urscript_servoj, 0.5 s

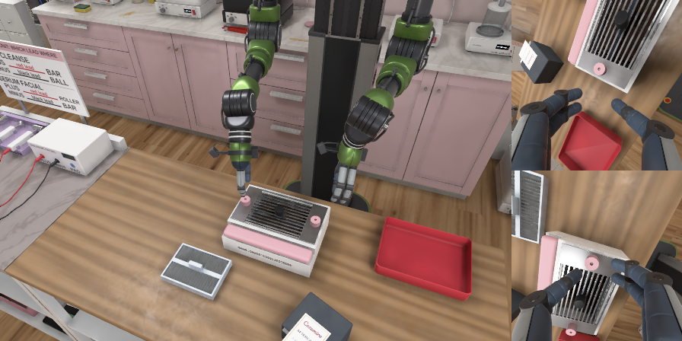R joints -12 0 90 9 -49 166, 531 -116 153, 4 1 -100, -92 -38 -4, 41, tips 0 -29 146, 12 28 147, -12 28 147. L joints -6 -1 97 17 -107 24, 492 144 180, 44 -6 -90, -86 -32 -40, 41, tips 0 30 146, 12 -29 147, -12 -29 147. Torso joints 842. Base. Camera 1162 241 887, -65 -32 -69, -40 91 -5
servoj([-0.2015, 0.0078, 1.5703, 0.1598, -0.8556, 2.8897]) # right
rq_move(173) # right
set_thumb([0.000, -0.029, 0.146]) # right
set_index([0.012, 0.028, 0.147]) # right
set_middle([-0.012, 0.028, 0.147]) # right
servoj([-0.1100, -0.0184, 1.7015, 0.2884, -1.8689, 0.4131]) # left
rq_move(172) # left
set_thumb([0.000, 0.030, 0.146]) # left
set_index([0.012, -0.029, 0.147]) # left
set_middle([-0.012, -0.029, 0.147]) # left
set_torso([0.842])
set_base([0.000, 0.000, 0.0000])

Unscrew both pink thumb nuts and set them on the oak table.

servoj([-0.2192, 0.0650, 1.4613, 0.1267, -0.8363, 2.9451]) # right
rq_move(172) # right
set_thumb([0.000, -0.030, 0.146]) # right
set_index([0.012, 0.029, 0.147]) # right
set_middle([-0.012, 0.029, 0.147]) # right
servoj([-0.2947, 0.0646, 1.5929, -0.3258, -1.9337, -0.4159]) # left
rq_move(171) # left
set_base([0.000, 0.000, 0.0001])
